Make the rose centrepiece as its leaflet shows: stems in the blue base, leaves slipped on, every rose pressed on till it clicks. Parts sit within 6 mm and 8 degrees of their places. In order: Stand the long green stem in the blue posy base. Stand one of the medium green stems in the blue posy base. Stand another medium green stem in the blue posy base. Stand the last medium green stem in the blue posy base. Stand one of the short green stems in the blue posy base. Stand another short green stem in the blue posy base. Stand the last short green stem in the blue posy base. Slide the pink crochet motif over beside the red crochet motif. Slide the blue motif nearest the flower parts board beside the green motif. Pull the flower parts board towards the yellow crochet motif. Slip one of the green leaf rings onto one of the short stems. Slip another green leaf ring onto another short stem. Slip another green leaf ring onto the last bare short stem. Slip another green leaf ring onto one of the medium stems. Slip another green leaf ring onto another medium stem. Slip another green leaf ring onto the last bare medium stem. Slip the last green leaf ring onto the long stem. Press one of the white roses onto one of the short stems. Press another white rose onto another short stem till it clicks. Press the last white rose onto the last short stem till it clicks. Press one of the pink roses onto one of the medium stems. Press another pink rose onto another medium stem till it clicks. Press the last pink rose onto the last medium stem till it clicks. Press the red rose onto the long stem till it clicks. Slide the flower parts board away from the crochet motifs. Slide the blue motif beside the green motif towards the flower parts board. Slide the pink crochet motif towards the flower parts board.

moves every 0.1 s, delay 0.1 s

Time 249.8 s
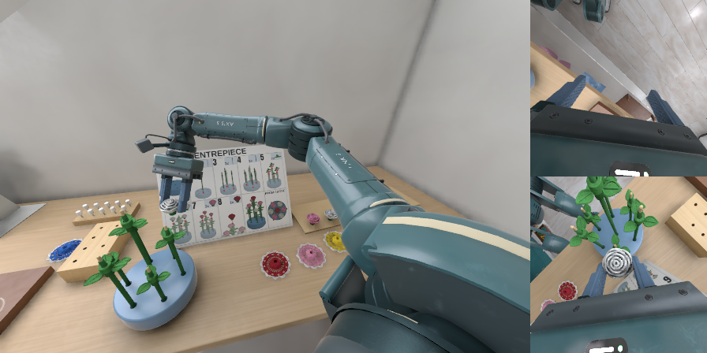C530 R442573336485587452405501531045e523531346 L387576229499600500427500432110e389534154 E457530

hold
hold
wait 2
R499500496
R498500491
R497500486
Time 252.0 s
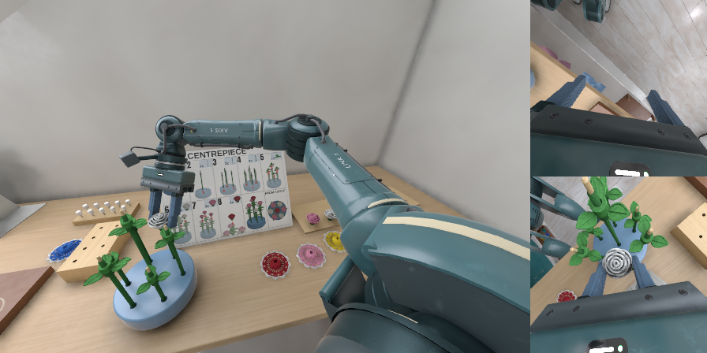C530 R440577327486587452405501530045e522531346 L387576229499600500427500432110e389534154 E457530

R500503500
R500506500
R500508500
R500509500
R500512500
R501515501
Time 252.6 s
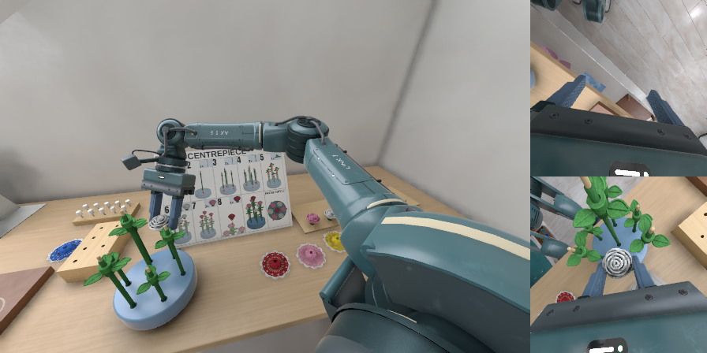C530 R440578327485586452405501530045e522532346 L387576229499600500427500432110e389534155 E457530

R501515501
R500517501
hold
hold
hold
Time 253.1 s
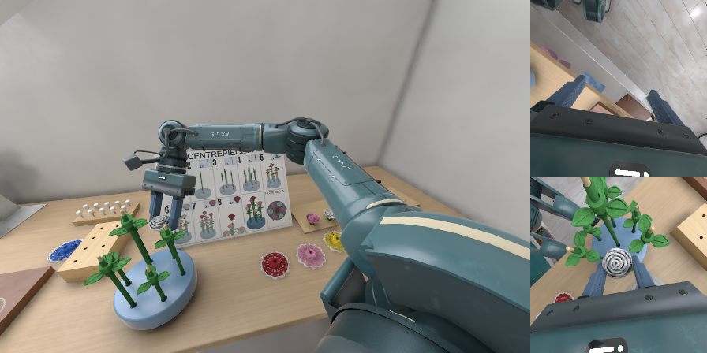C530 R439579327484586451405500530045e522532347 L387576229499600500427500432110e389534155 E457530

R501512500
R502508500
R501505501
R501502501501500499510
R500502500501500500505
R500502500501500500500
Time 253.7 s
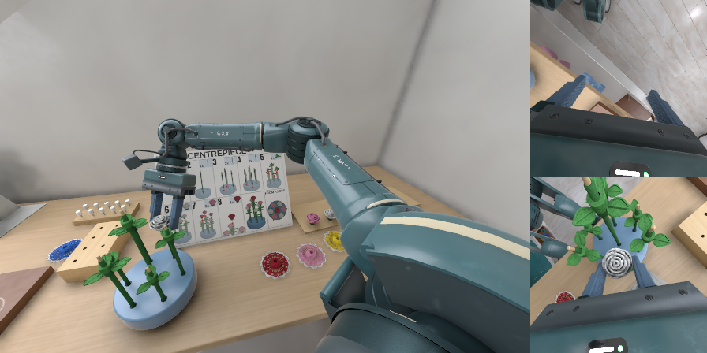C530 R440579327485586452405500530051e523532346 L387576229499600500427500432110e389534154 E457530

R500500500
R500498501501500500508
R501493504
R503488507500500500509
R511483513500501500500
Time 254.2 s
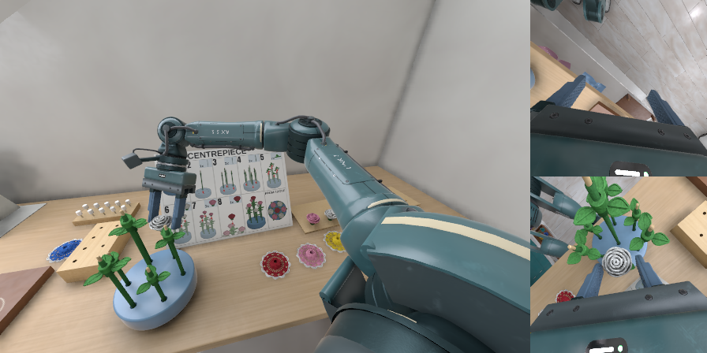C530 R441576328485587452405500530059e523531346 L387576229499600500427500432110e389534154 E457530

R521482518500503500500
R535490521500506500500e536496504
R547500521500508500500e551500503
R554507520500509500500e558505500
R555510519499508500503
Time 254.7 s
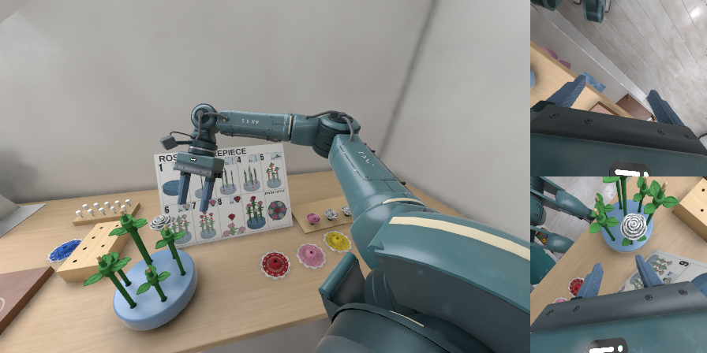C530 R461573339480587455409500541059e545530347 L387575229499600500427500432110e389534154 E457530

R555512518499507499500
R554513517500507499500
R555513516500507499500
R555513516500506500500
R555513516500505500500
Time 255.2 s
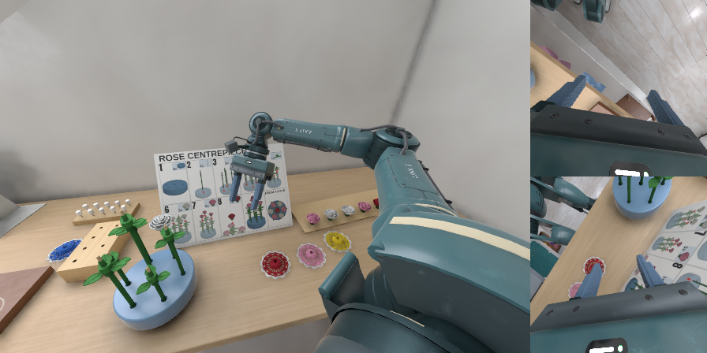C530 R490579348474587458415500553062e573538341 L387575229499600500427500432110e389534154 E457530

R555513516500506499500
R555513516500506499500
R555513516500507500500
R554513516500507500500
R554513517500507499500
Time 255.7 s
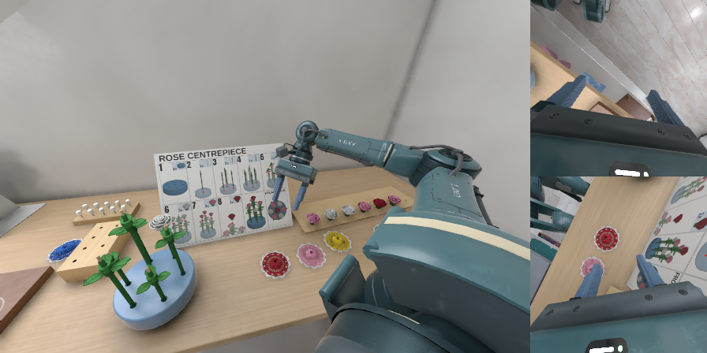C530 R518586356469587461422500562062e589543330 L387575229499600500427500432110e389534154 E457530

R554514518500507499500
R554514518500508500500
R554515519500508500500e513508483 Le500499500
R553516520500508499500
R551517521500508499500
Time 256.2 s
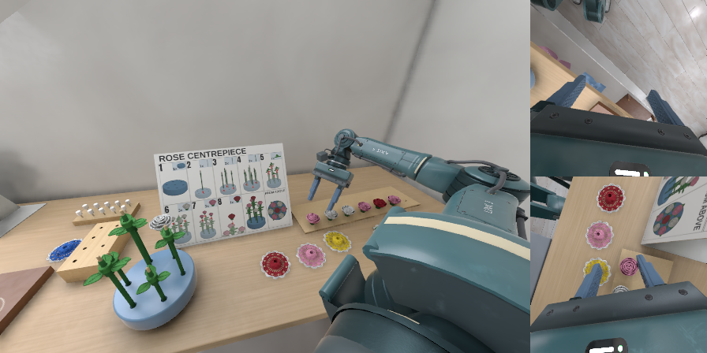C530 R550594367463587466432500574062e601548318 L387576229499600500427500432110e389534154 E457530

R550518521500508499500
R546517521500507499500
R541515520501506499500
R532512516501505500500
R524509512500504500500
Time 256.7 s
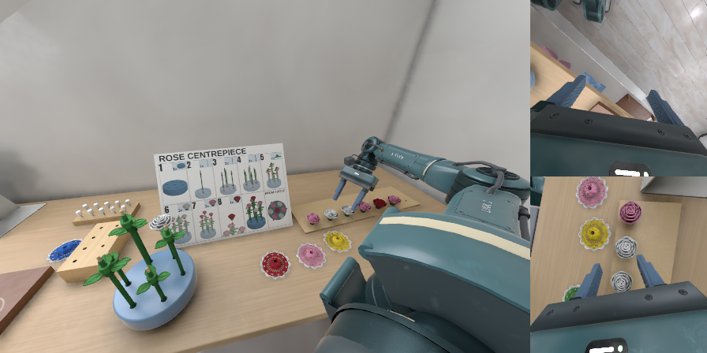C530 R573602377459587471442500582062e600547319 L387576229499600500427500432110e389534154 E457530

R516506509
R511504506501501499500
R507503503501501499500
R504502502
hold
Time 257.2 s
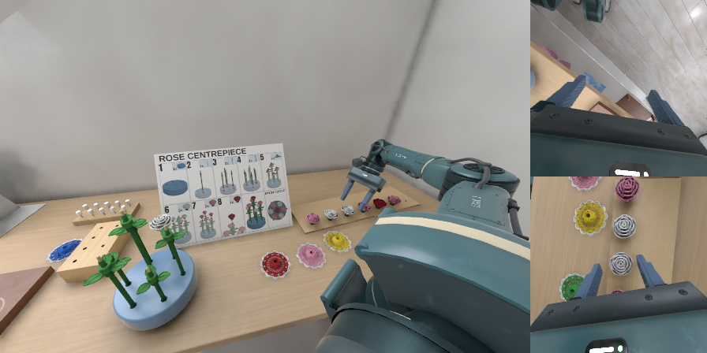C530 R579605380459587472445500583062e599547321 L387576229499600500427500432110e389534154 E457530

hold
hold
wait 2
R500503500
R499506501
R499510501
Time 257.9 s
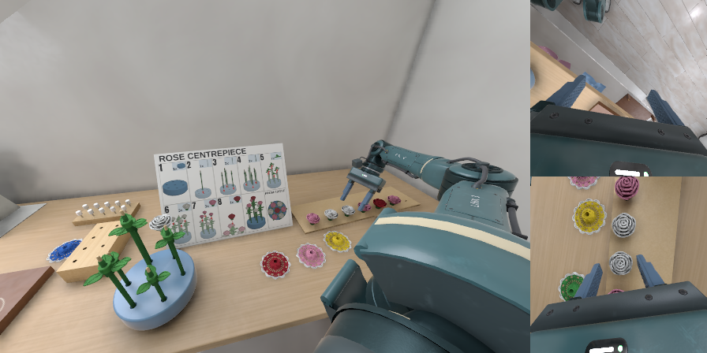C530 R579606381459587473445500583062e598547322 L387576229499600500427500432110e389534154 E457530

R500513501
R500515500
R500514500
R500511500
R500508500
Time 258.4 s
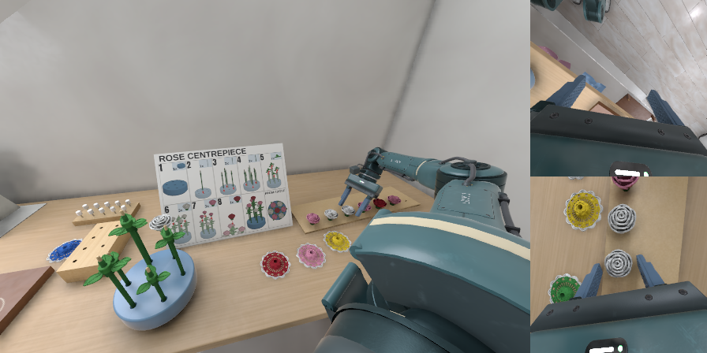C530 R579612381459587472444500583062e597547323 L387576229499600500427500432110e389534154 E457530

R500505500
R500503500
hold
hold
R500500500500500500460
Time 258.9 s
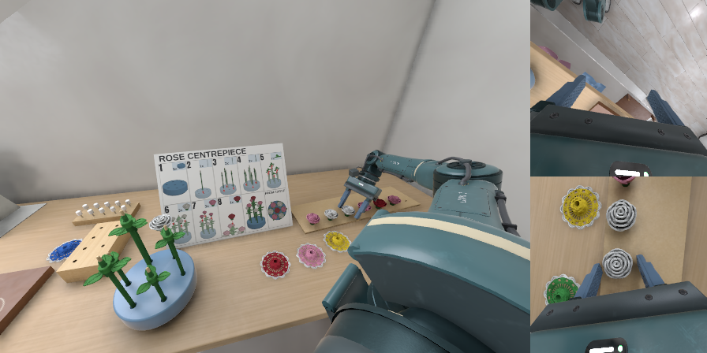C530 R579614381459587473444500583062e596547324 L387576229499600500427500432110e389534154 E457530

R500500500500500500460
R500500500500500500460
R500500500500500500460
R500500500500500500490
R500500500500500500490
R500500500500500500490
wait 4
R500492500
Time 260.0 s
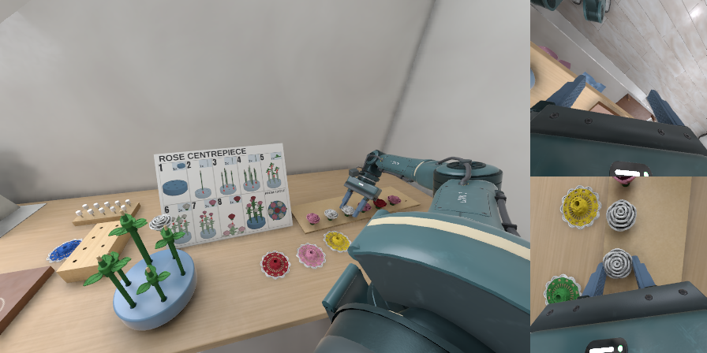C530 R579614381459587473444500583045e596547324 L387576229499600500427500432110e389534154 E457530

R499484498
R495477488e514505482
R490473475e522510471
R486475460
R482479449499500501500
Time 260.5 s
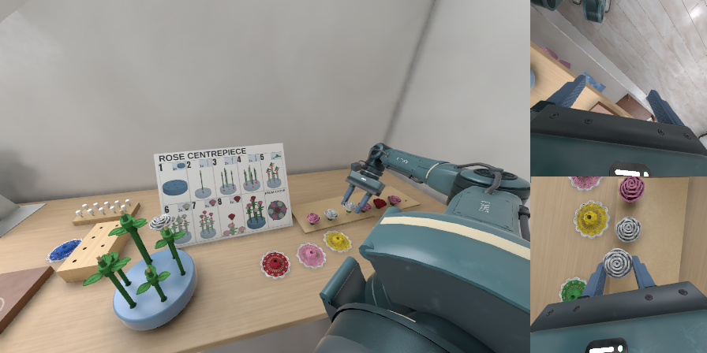C530 R576604373460587473445500583045e605550311 L387576229499600500427500432110e389534154 E457530

R480482444
R480481445
R483476452
R487471464e508493474
R494470484e504482490
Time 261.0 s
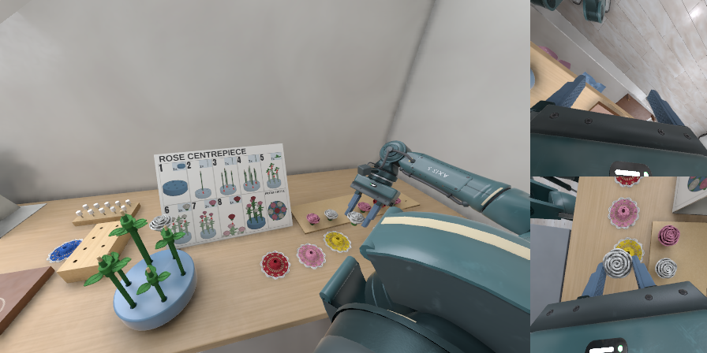C530 R566592346459587473445500583045e614551290 L387576229499600500427500432110e389534154 E457530

R500473500e501476503
R501480503e501482504
R499488497e500489498
R498493495
R498496496
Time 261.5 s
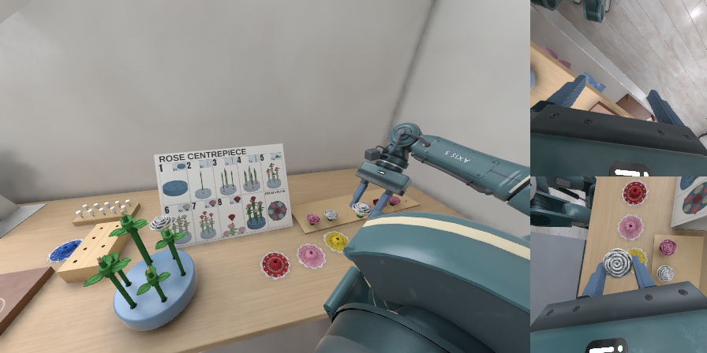C530 R566582344459587472445500583045e614544289 L387576229499600500427500432110e389534154 E457530

hold
hold
hold
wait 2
B501501503
B503503513
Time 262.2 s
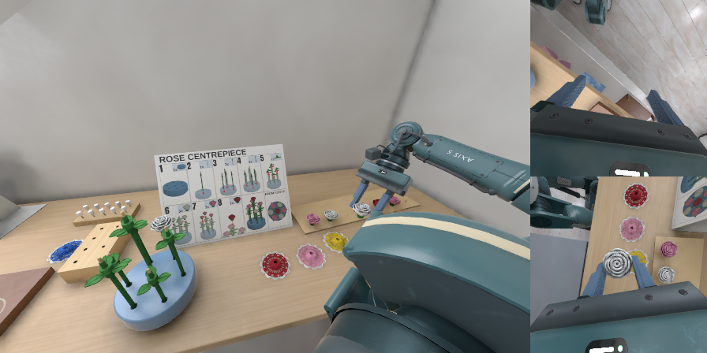C530 R565581343459587472445500583045e614544289 L387576229499600500427500432110e389534154 E457530

B506507527
B509512540
B511516552
B513518562
B514520569
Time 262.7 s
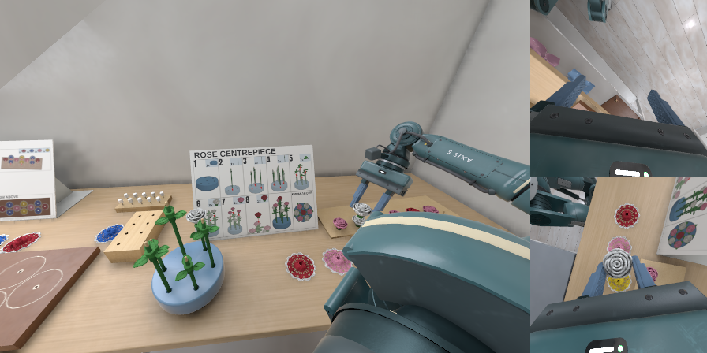C530 R565581343459587472445500583045e617544286 L387576229499600500427500432110e389534157 E457530

B515522573
B516522574
B515521573
B514520569
B512518561
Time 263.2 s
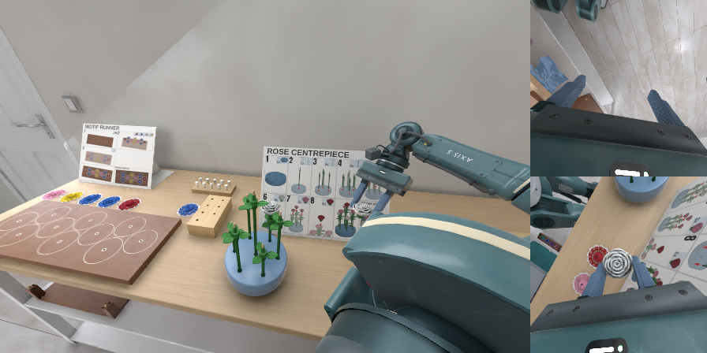C530 R565581343459587472444501583045e615544289 L387576229499600500427500432110e389534154 E457530

B511515551
B509511539
B506507526
B502504512
hold
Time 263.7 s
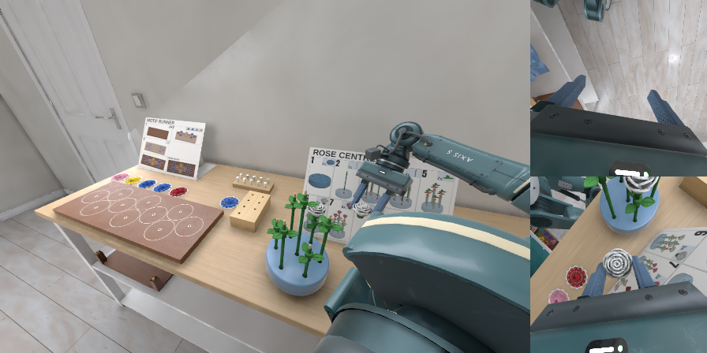C530 R565581343459587472445501583045e615544289 L387577229499600500427500432110e389534154 E457530

hold
hold
hold
hold
R494499503500501500500
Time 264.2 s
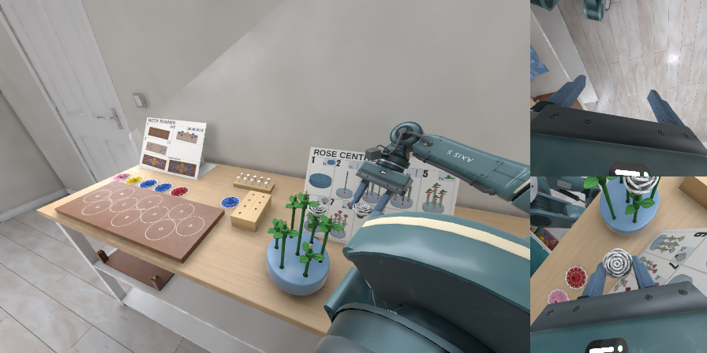C530 R565581343459587472445500583045e615544289 L387576229499600500427500432110e389534154 E457530

R486497507
R476495513500501500500
R468493518500500500500
R460490522500494500500
R454488523500487500500
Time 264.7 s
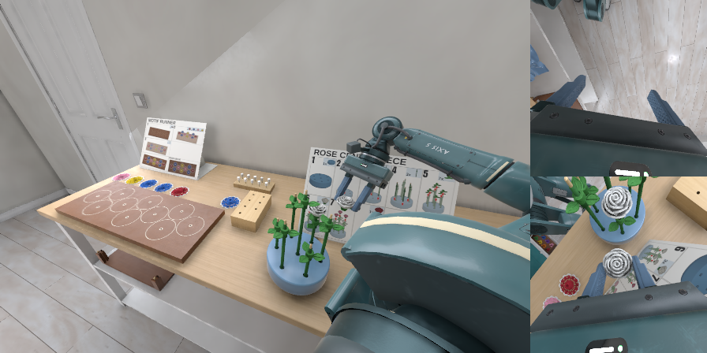C530 R554579349459587472445500583045e612543297 L387576229499600500427500432110e389534154 E457530

R451487522500479500500
R451488521501474500500
R451492520501473500500
R451496518500473500500
R453500512500473500500
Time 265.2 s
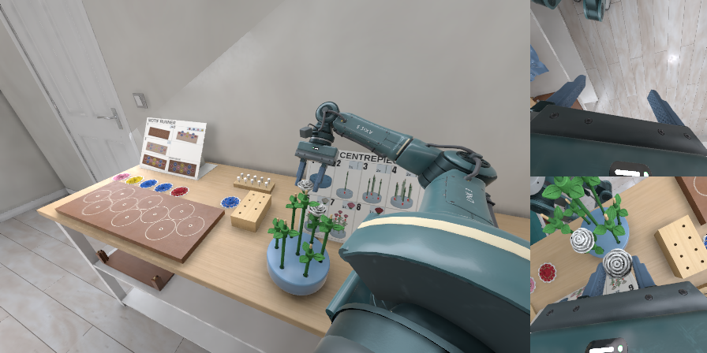C530 R525573362477587456412501548045e587544333 L387576229499600500427499432110e389534154 E457530

R457502504501472500500e452499531 Le500500500
R465503495501472501500e460496522
R472503490500473501500e468492515 Le500500500
R478504486500473500500e474486510
R483502484500472500500e477484508
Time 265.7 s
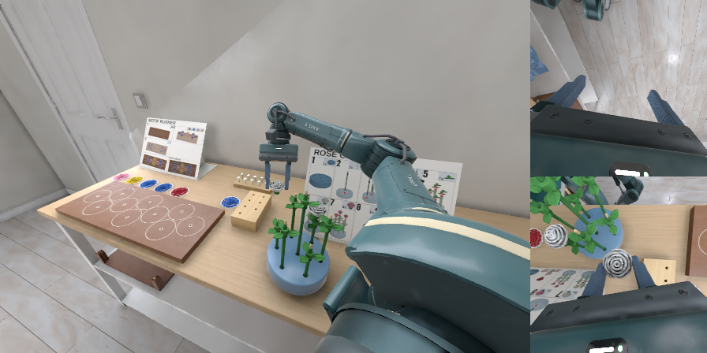C530 R507575359501587450400500498045e566541344 L387576229499600500427499432110e389534154 E457530

R487500482500472500500e481483505
R490500481500472500500e484483503
R493500481500473500500e486485502
R494499481500473500500e485486502
R495498482500472500500e486486501
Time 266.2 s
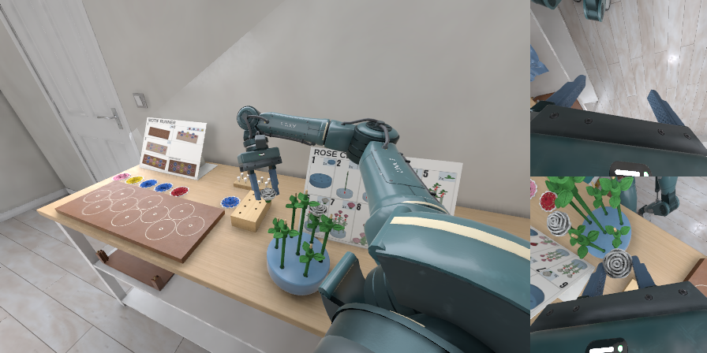C530 R501575349526587458415500448045e557532346 L387576229499600500427500432110e389534154 E457530

R495498482500472500500e485487501
R496498483500474500500e488488500
R497499484500476500500e488490500
R497499487500479500500e490492500
R497499490500483500500e491494500
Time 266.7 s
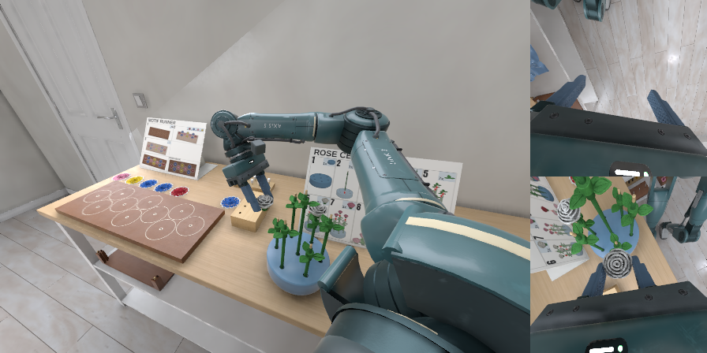C530 R499574340543587474448500414045e550526346 L387576229499600500427500432110e389534154 E457530

R498499493499487500500e493496500
R499499495499491500500e498495499
R499499496500494500500e498495499
R499500497500496500500e498495499
R500500498500497500500e499493498
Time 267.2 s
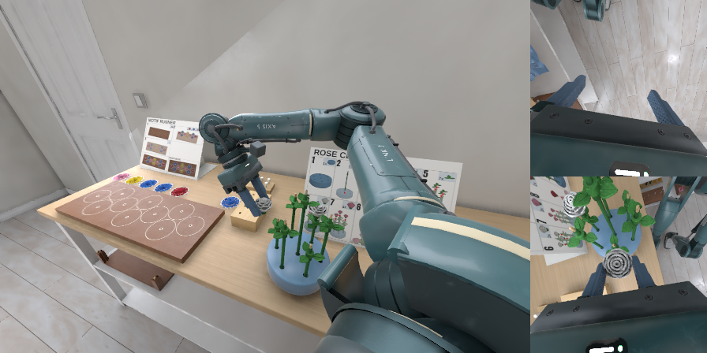C530 R499574337546587481463499407045e548524346 L387576229499600500427500432110e389534154 E457530

R500500499500497500500e499494498
hold
hold
hold
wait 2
R504500499
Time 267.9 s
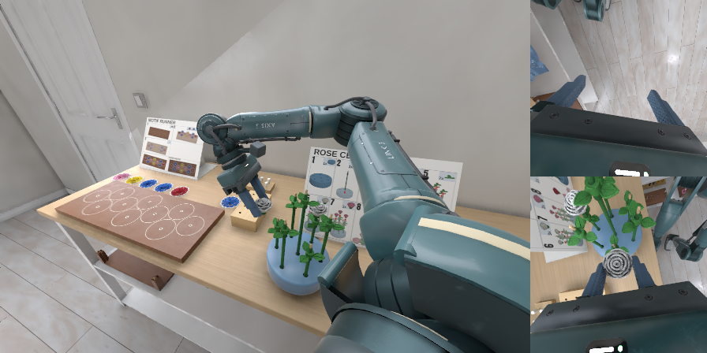C530 R499573337547587483466499406045e548522345 L387576229499600500427500432110e389534154 E457530

R510500498
R515501497
R517502496
R515502497
R512501498
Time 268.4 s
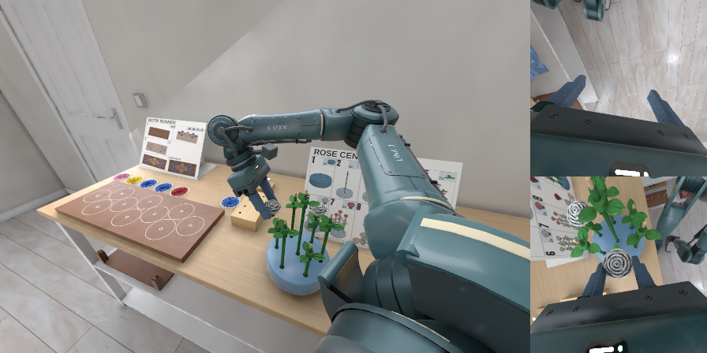C530 R506574336546587483466499406045e555524344 L387576229499600500427500432110e389534154 E457530

R508501498
R505502499
R502503500
R501504500
R500505500
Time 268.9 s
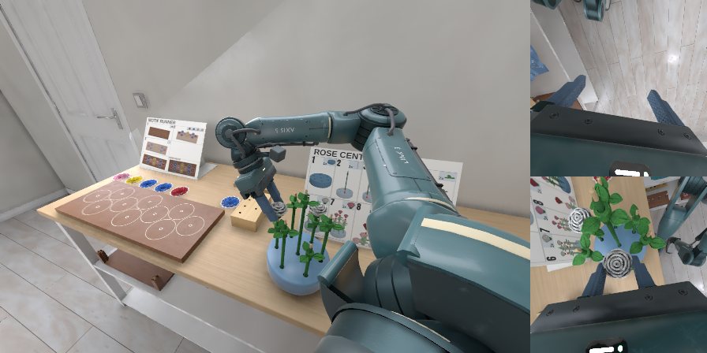C530 R508575335547587483466499406045e558525344 L387576229499600500427500432110e389534154 E457530

R500505500
R500504500
R500503500
hold
hold
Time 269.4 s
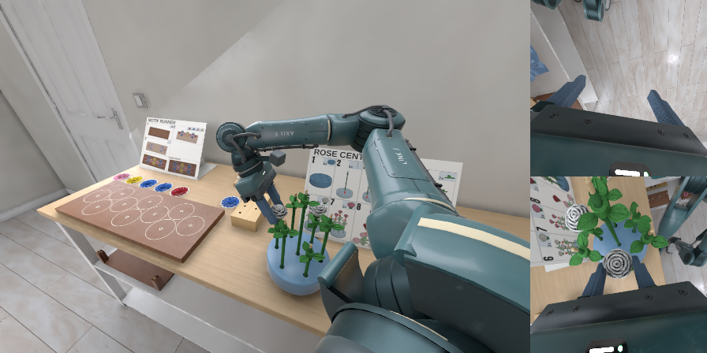C530 R508577335547587483466499406045e557526344 L387576229499600500427500432110e389534154 E457530

hold
R500503500
R500506500
R500507500
R500507500
R501510501
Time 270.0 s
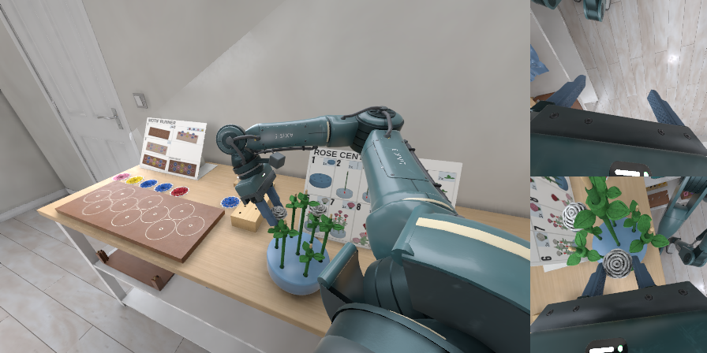C530 R508578335547587482466499406045e557526345 L387576229499600500427500432110e389534155 E457530

R501512501
R501512501
R501513501
R502513501
hold
hold
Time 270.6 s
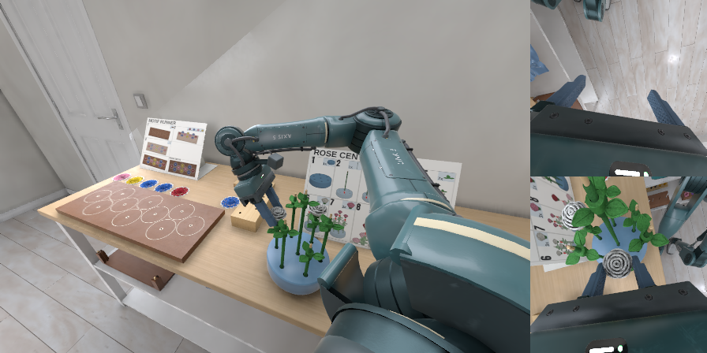C530 R508579335548586483466500406045e556526345 L387576229499600500427500432110e389534155 E457530

R502509501e504499499
R502505501
R502502501
R501500501501500501510
R501500500501500501505
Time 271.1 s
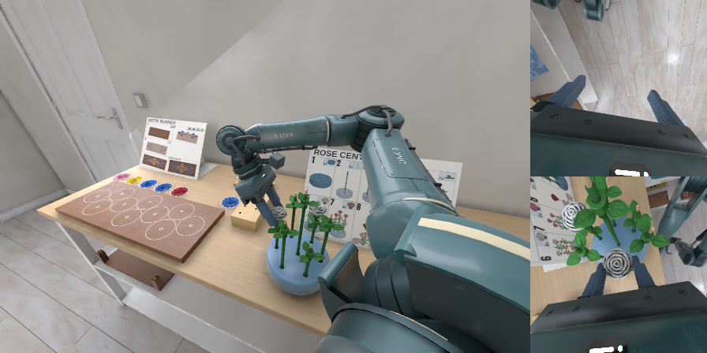C530 R508579335547587482466499406047e557526344 L387576229499600500427500432110e389534154 E457530

hold
hold
R499499501500500500508
R496494502
R493488502500501500500
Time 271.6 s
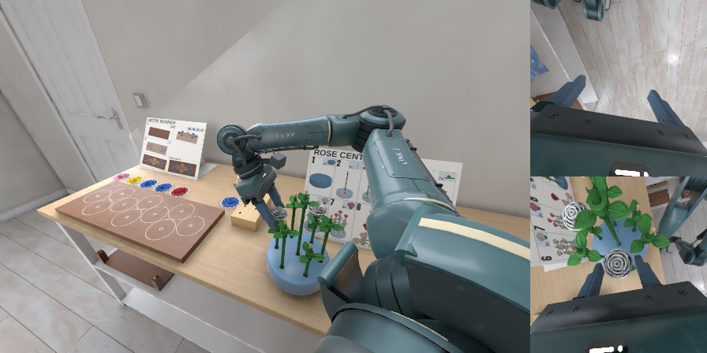C530 R508578335546587483466499406058e557525344 L387576229499600500427500432110e389534154 E457530

R490482503500505500500
R489480504500511500500
R492484504500521500500
R495489503500529500500
R498491503500533500500e511499497
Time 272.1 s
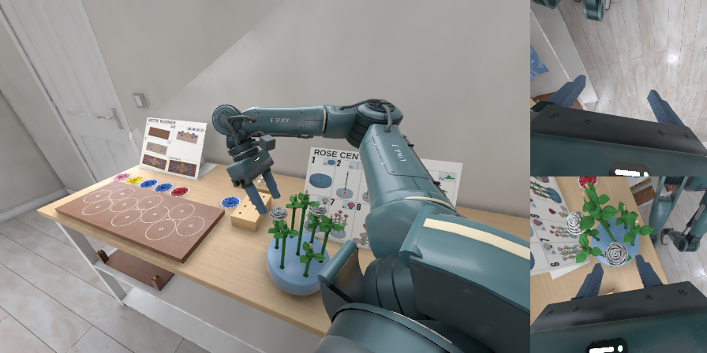C530 R504570337541587472445500417058e555523344 L387576229499600500427500432110e389534154 E457530

R498492503500535500500e515500496
R499492503500535500500e518502495
R500492504500535500500e521504494
R500491504500535500500e523505493
R500490504499536500503e522506493
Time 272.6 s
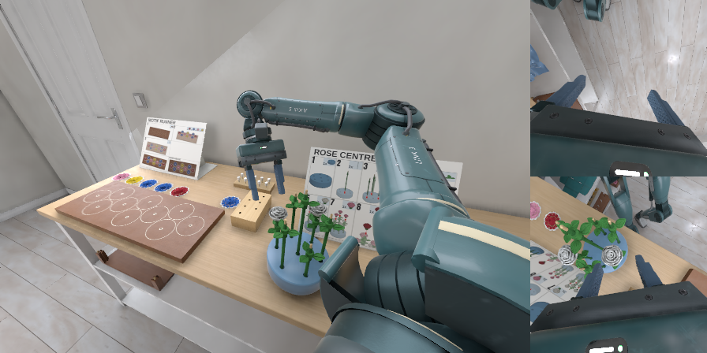C530 R503564339513587452404500474058e566524341 L387576229499600500427500432110e389534154 E457530

R501489505499536500500
R502488506500536500500
R504486508500535500500
R506482510500535500500
R509477514500535500500
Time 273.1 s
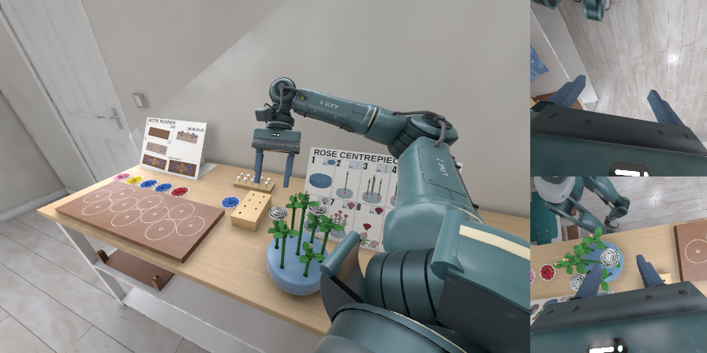C530 R504557343480587454408500539061e579530336 L387576229499600500427500432110e389534154 E457530

R513472517500535500500
R519466522500536500500
R524463525500536499500
R526467524499535499500
R526474521499535500500
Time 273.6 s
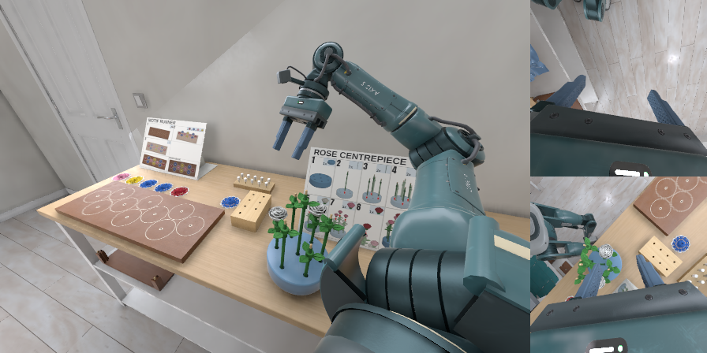C530 R515539355456587476453501588061e588534331 L387576229499600500427500432110e389534154 E457530

R524483517500535500500
R523489514500536499500
R521493513500536499500
R520496512500535500500
R520498511500535500500
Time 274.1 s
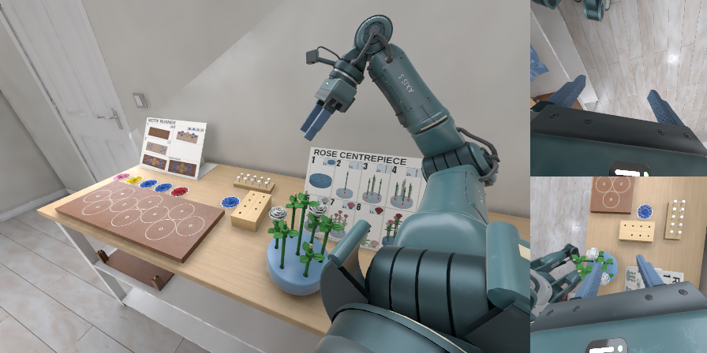C530 R527533363451587508517501598061e593541327 L387576229499600500427500432110e389534154 E457530

R521500511500536500500
R521501511500536500500
R521502512500535500500
R522503513500535499500
R521504513500535499500
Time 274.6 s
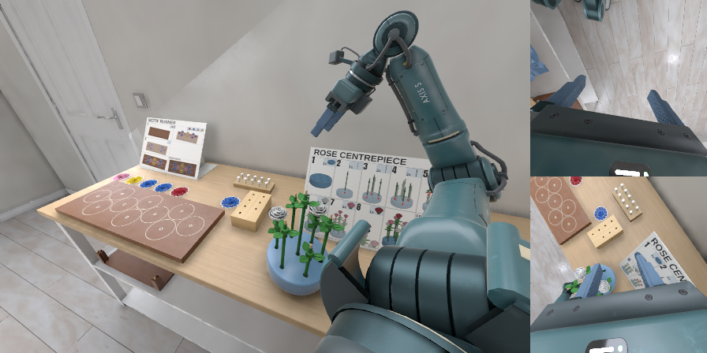C530 R539534369467587537575500566061e596545325 L387576229499600500427500432110e389534154 E457530

R517504510500528500500
R513503508500521500500
R512503508500518500500e502496498 Le501500500
R511503507500518500500e503494496
R511503507500518500500e503493496 Le501497500
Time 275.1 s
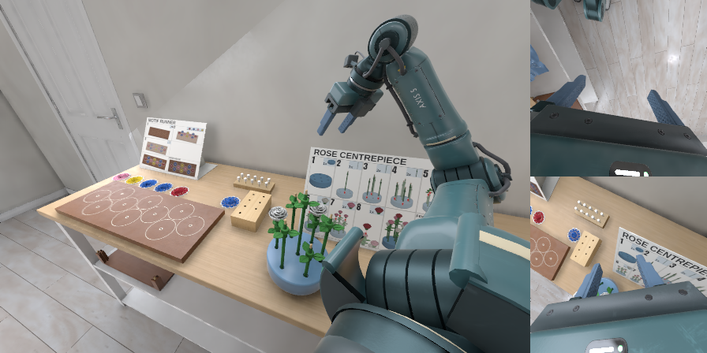C530 R546535374484587547595500533061e596545324 L387576229499600500427500432110e389534154 E457530

R511502507500517500500e503493497 Le501499500
R511504507499517500500e502493497 Le501501500
R510503507500517500500e502492498 Le501500500
R510503506500517499500e501491497 Le501500500
R510502506500518499500e501490498 Le501500500
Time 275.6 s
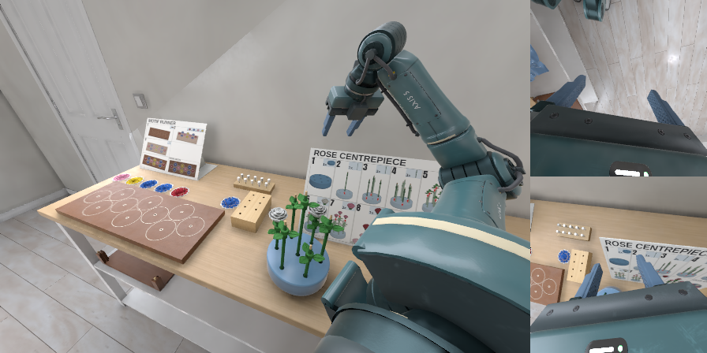C530 R552537378501587549600500497061e598541322 L387577229499600500427500432110e389534154 E457530

R511503507500518500500e500489497
R511503507500518500500e500488497
R513502507500521500500e500485497
R514502508500523500500e499481497
R514502508500524500500e498473495
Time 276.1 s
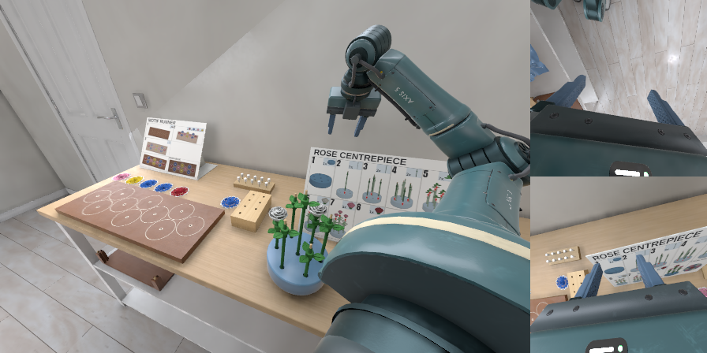C530 R559538382520587545592500460061e598533320 L387576229499600500427500432110e389534154 E457530

R515501509500527500500e497462490
R515500509500528500500e493453488
R514499509500525500500e488455490
R512498508500521500500e486463492
R509499506500516500500e486471495
